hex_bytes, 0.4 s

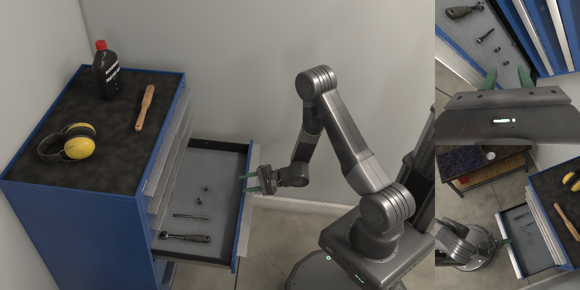R 93 1223 1052, -89 41 18, -25 -79 56, 45. Camera 1362, -1 69 72, 100 1 0

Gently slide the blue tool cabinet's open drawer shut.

6F76DD53A5D18CF532973
